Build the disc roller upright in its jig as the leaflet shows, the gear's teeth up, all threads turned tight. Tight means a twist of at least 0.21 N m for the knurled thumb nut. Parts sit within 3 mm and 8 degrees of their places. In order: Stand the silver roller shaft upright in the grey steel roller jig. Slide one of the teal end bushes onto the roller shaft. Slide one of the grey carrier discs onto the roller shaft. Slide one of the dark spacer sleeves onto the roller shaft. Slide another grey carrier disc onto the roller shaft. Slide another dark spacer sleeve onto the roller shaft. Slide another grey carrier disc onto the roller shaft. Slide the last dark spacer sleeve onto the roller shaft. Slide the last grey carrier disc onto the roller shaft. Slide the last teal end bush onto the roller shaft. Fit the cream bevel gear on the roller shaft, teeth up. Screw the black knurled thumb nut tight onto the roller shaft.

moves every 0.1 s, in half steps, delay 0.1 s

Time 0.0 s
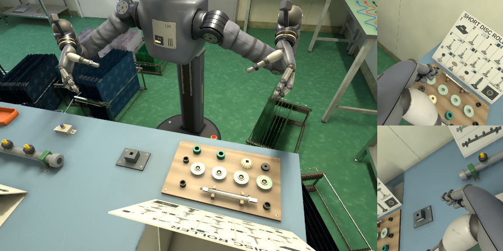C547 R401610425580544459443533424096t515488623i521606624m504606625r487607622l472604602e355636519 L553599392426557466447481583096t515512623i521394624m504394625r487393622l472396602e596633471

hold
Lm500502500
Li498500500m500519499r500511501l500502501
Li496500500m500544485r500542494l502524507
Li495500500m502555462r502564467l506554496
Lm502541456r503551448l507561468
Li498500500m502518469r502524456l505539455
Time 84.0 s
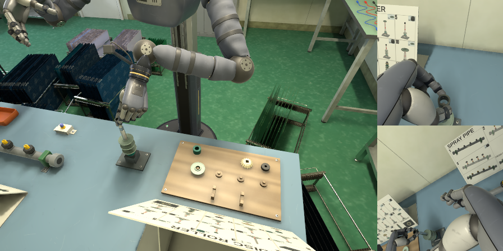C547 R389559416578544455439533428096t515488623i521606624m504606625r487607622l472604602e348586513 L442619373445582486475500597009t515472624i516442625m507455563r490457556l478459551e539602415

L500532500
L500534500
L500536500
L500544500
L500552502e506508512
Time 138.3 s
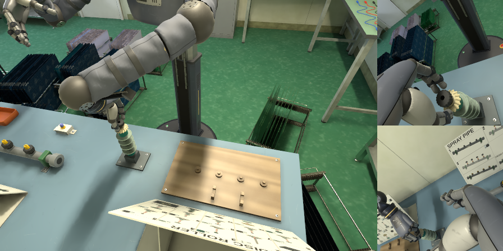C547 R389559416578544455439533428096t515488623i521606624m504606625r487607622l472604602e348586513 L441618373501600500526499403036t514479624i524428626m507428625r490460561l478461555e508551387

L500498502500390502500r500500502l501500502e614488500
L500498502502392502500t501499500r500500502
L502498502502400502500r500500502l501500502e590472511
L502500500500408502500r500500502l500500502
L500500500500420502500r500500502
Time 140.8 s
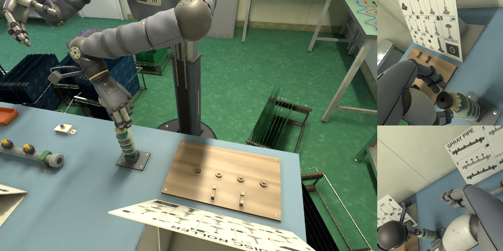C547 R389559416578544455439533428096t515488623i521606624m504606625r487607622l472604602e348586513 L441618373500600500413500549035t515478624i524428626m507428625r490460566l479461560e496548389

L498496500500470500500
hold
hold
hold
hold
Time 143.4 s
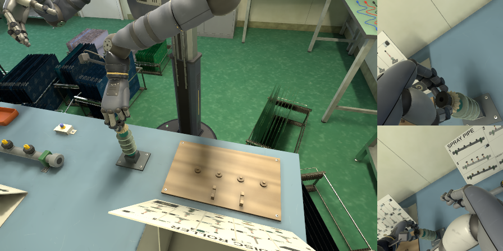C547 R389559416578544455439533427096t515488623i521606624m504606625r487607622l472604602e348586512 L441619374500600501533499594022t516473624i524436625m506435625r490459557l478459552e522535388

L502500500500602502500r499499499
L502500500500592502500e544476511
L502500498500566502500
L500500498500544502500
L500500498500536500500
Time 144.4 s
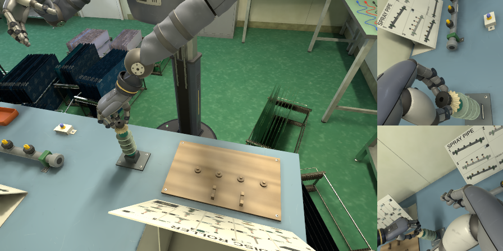C547 R389559416578544455439533427096t515488623i521606624m504606625r487607622l472604602e348586513 L441619374501600500599499516022t516473624i524436625m507435625r490458556l478458551e531528390

L502500500500544502500
L502500498500546502500
L500500500500548500500
L500500500500564500500
L500500500500582500500t499486496r500499500e456542491
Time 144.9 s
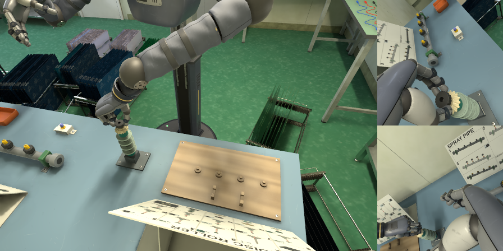C547 R389559416578544455439533428096t515488623i521606624m504606625r487607622l472604602e348586512 L441619374500600500595500469022t516473624i524436625m507435625r490458556l478458551e533545389

L500500500500594502500
L498500500498604502500e410524489
L498500500498608500500
L498500500498610498500e388508502
L498500502498610498500
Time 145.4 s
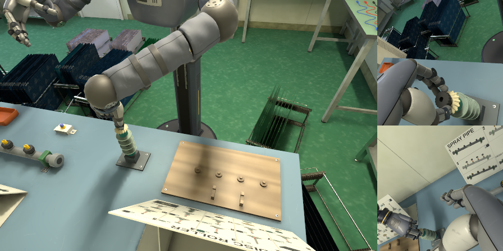C547 R389559416578544455439533428096t515488623i521606624m504606625r487607622l472604602e348586512 L441619373499600501529501404022t515472624i524436625m507435625r490457556l478458551e510551387

L498500500498610498500e391498516
L500500500498610498500
L500500498498610498500e423490522
L500500498498582498500
L500498498496538498500
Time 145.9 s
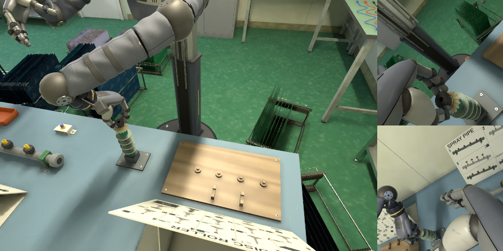C547 R389559416578544455439533428096t515488623i521606624m504606625r487607622l472604602e348586512 L441619374499600502439501421022t515472624i524436625m507435625r490457556l478458551e488550391

hold
hold
hold
hold
hold
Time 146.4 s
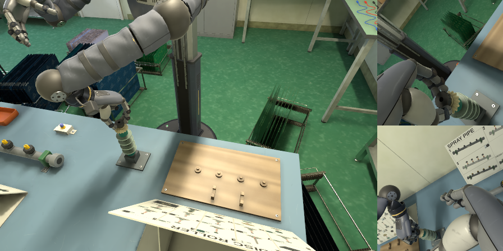C547 R389559416578544455439533428096t515488623i521606624m504606625r487607622l472604602e348586512 L441619373500600500436500423022t515472624i524436625m507434625r490457556l478458551e488550391

Lt500491498i499505499m499505499
Lt500497500i500501500m500501500
L500498500500498500500t500501500i500499500m500499500
L500500500500490500500t500502500i500498500m501498500
L500500500500454500500t500503500i500497500m500497500
L500500500500414500500t500504500i500495500m500496500e548504488
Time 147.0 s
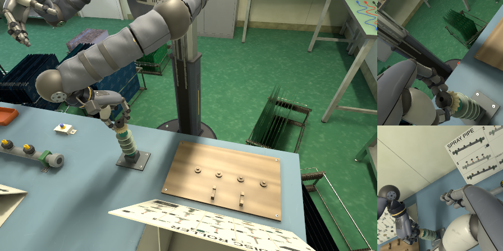C547 R388559416578544455439533427096t515488623i521606624m504606625r487607622l472604602e348586512 L441619373500600500456500410028t515475624i524433626m507431626r490457556l478458551e490551391

L502500500500394500500i500495500m500496500r500502504l500502504
L502500500500390500500r500501504l500501503
L504500500502390500500r500503504l501502504e605498485
L502498500500392502500r500501505l501501504
L500498500500392502500r500501505l501501504e614488500
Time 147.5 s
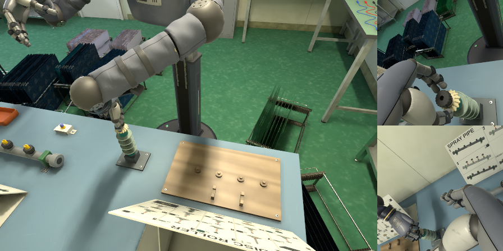C547 R389559416578544455439533427096t515488623i521606624m504606625r487607622l472604602e348586513 L441619373501600499554499416035t515478624i524429626m507428626r490460563l479461557e514550387

L500498502500392502500r500499503l500500503
L502500502500400502500r500500502e586470509
L502498502500408502500l500500501
L500500502500422502500
L498500502500442502500r500500501
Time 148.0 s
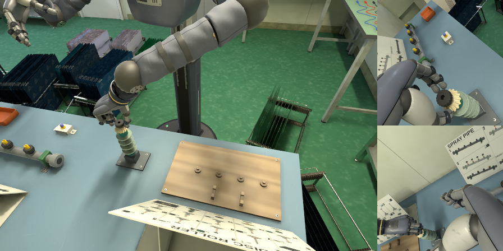C547 R389559416578544455439533427096t515488623i521606624m504606625r487607622l472604602e348586512 L441619373501600500598499480035t515478624i524429626m507428626r490460565l478461559e534543389

L498500502500454500500e504452504
L500500500500456500500
L500498500500458500500e478438503
L500500502500458500500e476448503
L500500502500460500500e490476502
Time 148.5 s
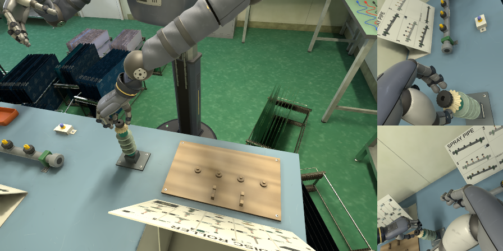C547 R389559416578544455439533427096t515488623i521606624m504606625r487607622l472604602e348586513 L441619374500600500597499525035t515478624i524429626m507428626r490460566l478461560e531529390

L500500502500460500500e510510500
L502500500500458500500e522534499
L502500498500458500500e518548497
L500500498500454500500e512552496
L500500500500432500500e496556494
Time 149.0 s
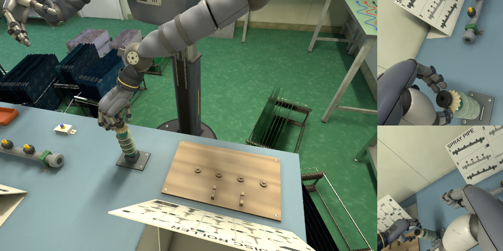C547 R389559416578544455439533428096t515488623i521606624m504606625r487607622l472604602e348585513 L441619374501600501578499563035t515478624i524429626m507428626r490460566l478461560e535537390

Re498500498 L498500500500406500500
L498498500498392500500
L498500502498390498500e408520487
L496498500500392498500
L498502500500392498500e400508497
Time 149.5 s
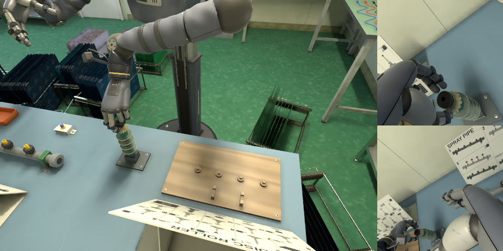C547 R389559416578544455439533428096t515488623i521606624m504606625r487607622l472604602e347585513 L441618373499600500499500600035t515478624i524429626m507428626r490460566l478461560e518546387

L502502502500392498500
L500498502500392498500e410520509
L500500504502390498500e412502513
Re500496506 L500502502502398498500e419474515
L498500502500438498500
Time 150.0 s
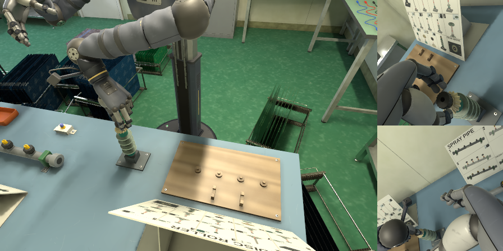C547 R389559416578544455439533427096t515488623i521606624m504606625r487607622l472604602e348585513 L441619373500600500415500552035t515478624i524429626m507428626r490460566l478461560e495547389

L498496500500478498500
L502498500
hold
hold
hold
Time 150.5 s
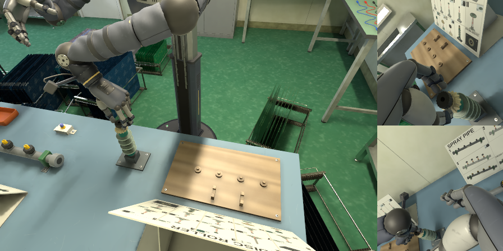C547 R389559416578544455439533427096t515488623i521606624m504606625r487607622l472604602e347585513 L441619373501600500410500543035t515478624i524429626m507428626r490460566l478461560e493546390

Lt500495500i500506500m499506500
hold
Lt500495500i500506500m500506500
Lt500495500i500507500m500506500
Lt501500500i500507500m500506500
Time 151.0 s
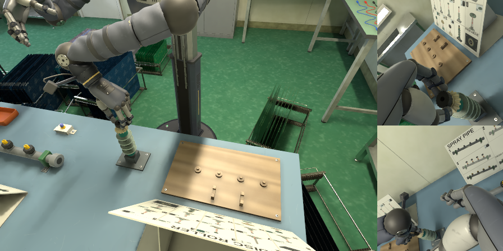C547 R389559416578544455439533427096t515488623i521606624m504606625r487607622l472604602e347585513 L441619373501600500410500544024t515474625i524435626m506434626r490460566l478461560e493546390

Lt501497499i499503499m500502499
Lt501491498i499503498m500503498r500500498l501500499
Lt501484496i498504498m500504497r500500497l501500497
L500500500500524502500t501483496i499507498m500506497e510486496
L500500500500568502500i499508498m500507497r500500497l501500497
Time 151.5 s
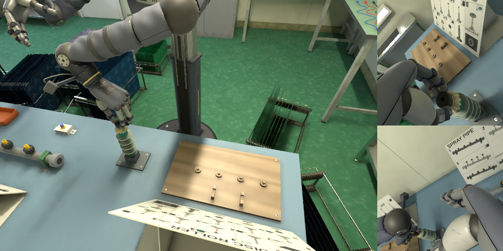C547 R389559416578544455439533428096t515488623i521606624m504606625r487607622l472604602e347585513 L441619373500600500413500550022t515473624i524436626m506436625r490460564l479461557e494545389

L502500500500598500500r500500497l501500497e552466490
L502500500500608500500
L502500500500610500500r500500497l500500498e576468492
L500500500500608500500l500500498
L500500500500608500500
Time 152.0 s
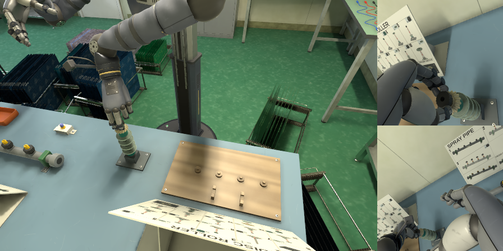C547 R389559416578544455439533427096t515488623i521606624m504606625r487607622l472604602e347585513 L441619373501600500494500600022t515473624i524437626m507436625r490460559l479461554e512537387

L500500500502608502500r500499498l500499498e596484505
L502500500502604502500
L502500500500600502500e566484512
L500500500500588502500r500499499l500499499
L500500498500564502500
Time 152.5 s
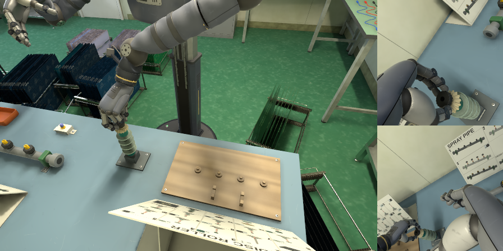C547 R389559416578544455439533428096t515488623i521606624m504606625r487607622l472604602e347585513 L441619374500600500582500557022t515473624i525436626m507436625r490459557l479459551e531532389

L500500498502542500500e496474504
L500500500502534500500r499499499l500499500e482458505
L500500500500534500500
L500500498500532500500e482472503
L500500498500532500500e496502498
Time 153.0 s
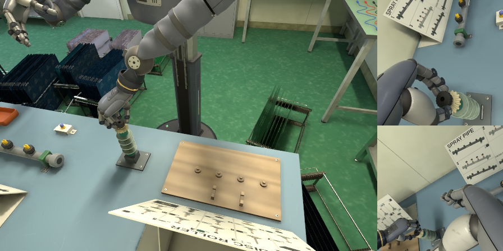C547 R389559416578544455439533428096t515488623i521606624m504606625r487607622l472604602e347585513 L441619374501600500595499531022t515473624i525436626m507436625r490458556l478458551e528524391

L500500498500536500500
L500500500500542500500e538572493
L502500500500544500500
L502500498500544502500e520572497
L500500500500546502500
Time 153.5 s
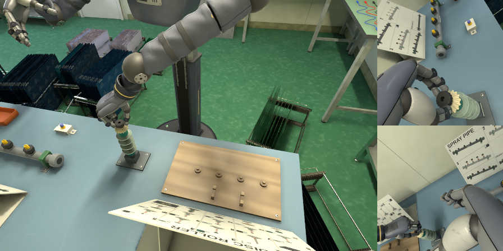C547 R389559416578544455439533428096t515488623i521606624m504606625r487607622l472604602e347585513 L441619373500600500600500493022t515473624i525436626m507436625r490458556l478458551e534539389

L502500500500560500500
L500500500498580500500
L500500500500592500500e438530490
L500500500500602500500
L500500500500608500500
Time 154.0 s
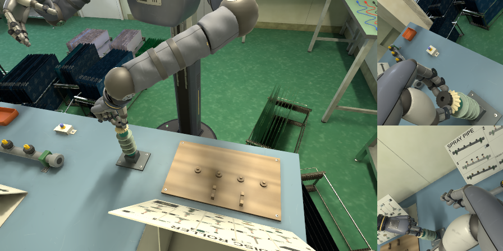C547 R389559416578544455439533428096t515488623i521606624m504606625r487607622l472604602e347585513 L441619373500600500568500426022t515473624i525436626m507436625r490458556l478458551e522550387

L500500500500610500500e390514500
L500500500498610500500
L500500500498610498500e389496514
L500500500498610498500t499485496m499506498r500499499
L500500500496610498500
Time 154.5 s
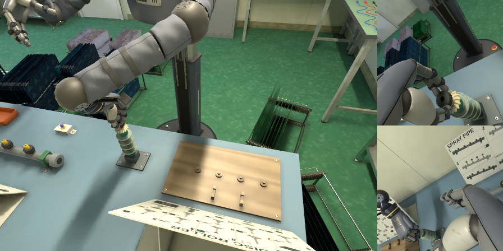C547 R389559416578544455439533428096t515488623i521606624m504606625r487607622l472604602e347585513 L441619374499600501462501408022t515472624i525436626m506436625r490457556l478458551e494552390

L500500500498588498500e447488516
L500500498498546498500
hold
hold
hold
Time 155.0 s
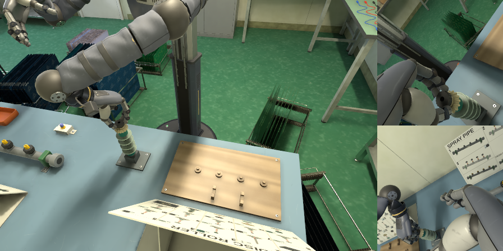C547 R389559416578544455439533427096t515488623i521606624m504606625r487607622l472604602e347585513 L441619373500600501436500423021t514472624i525436626m506435625r490457556l478458551e487550392

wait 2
Lt501492498i499505499m500504499
Lt500499500i500501500m500501500
Lt500501500i500499500m500499500
L502500500500490500500t500503500i500497500m500497500
L500500500500452500500t500503500i500496500m500496500
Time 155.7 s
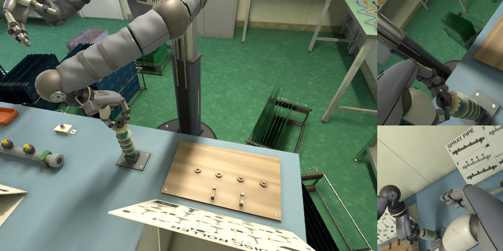C547 R389559416578544455439533427096t515488623i521606624m504606625r487607622l472604602e347585513 L441619374500600500442500418027t514475624i525434626m506433626r490457556l478458551e488550391

L500500500500414500500t500506500i500492500m500494500r500501502l500501501e552508488
L504500498500396500500t500503500r500502504l501502503
L504500498500392500500t501502500i499497500r500501503l500501503e595498483
L502500500500390502500t501500500r500501506l501501505
L500498502500390502500i499501499e614492492
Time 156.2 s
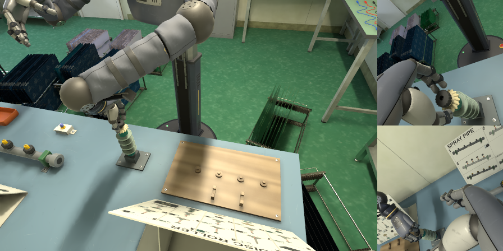C547 R389559416578544455439533427096t515488623i521606624m504606625r487607622l472604602e347585513 L441619373501600499536499407036t515479624i524428626m506428626r490459562l478460556e508551387

L500498502500390502500r500501505l500500503
L500498500500392502500l500500502e602480505
L502498500502400502500r500500502l500500502
L502498502500408502500
Re500500500 L500500502500422502500r500500501e544458509
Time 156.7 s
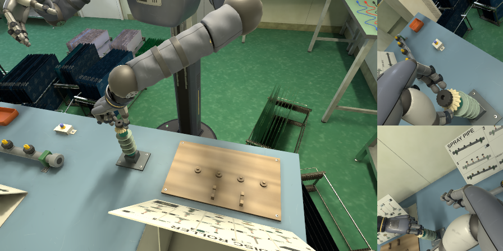C547 R389559416578544455439533427096t515488623i521606624m504606625r487607622l472604602e347585513 L441619373501600500594499467036t515479624i524428625m506428626r490460566l478460559e532546389

L500498502500440502500l501501501
L500498502500452502500
L500500502500454500500
L500500500500454500500
L500500502500456500500e492470502
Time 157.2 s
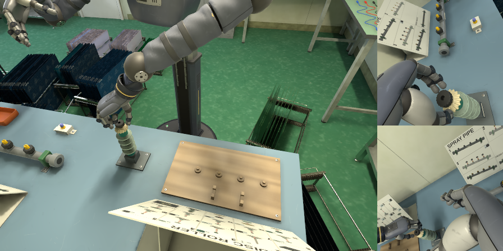C547 R389559416578544455439533427096t515488623i521606624m504606625r487607622l472604602e347585513 L441619373500600500599500516036t515479624i524428625m506428626r490460566l479461560e534533390

L500500504500456500500e504508500
L500500500500454500500e518530501
L500500498500452500500e512546498
L500500498500450500500e510550498
L500500498500432500500
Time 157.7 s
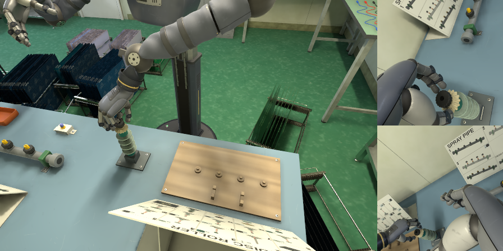C547 R389559416578544455439533427096t515488623i521606624m504606625r487607622l472604602e347585513 L441619373500600500582500557036t515479624i524428625m506428626r490460566l479461560e536541390

L500500500500414500500
L496496500500404500500e438516484
L498500500500396500500
L498500502500392498500e406516489
L500502502500390498500
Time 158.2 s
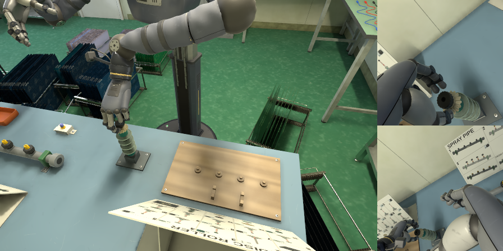C547 R389559416578544455439533428096t515488623i521606624m504606625r487607622l472604602e347585513 L441619373499600501505499600036t515479624i524428625m506428626r490460566l479461560e520547387

L498500500500390498500e406520501
L500500500500392498500
L500502502502392496500e414504511
L500504504502394498500e416474513
L498498502500424498500e438468512
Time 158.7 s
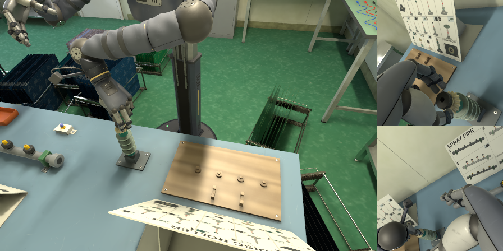C547 R389559416578544455439533428096t515488623i521606624m504606625r487607622l472604602e347585513 L441619373499600500417500556036t515479624i524428625m506428626r490460566l479461560e497549389

Re502504498 L498496502500468498500
hold
L504500500502500500500
hold
hold
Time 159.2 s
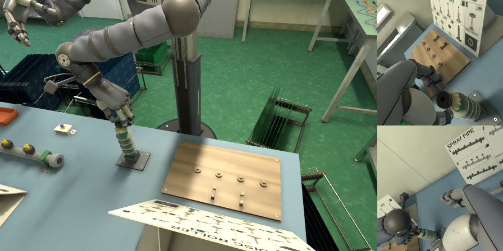C547 R389559416578544455439533428096t515488623i521606624m504606625r487607622l472604602e348586513 L441619373500600500410500544036t515479624i524428625m506428626r490460566l479461560e494548389

hold
Lt500495500i500504500m501506499
hold
Lt500495500m500506500
Lt500495500i500504500m500505500
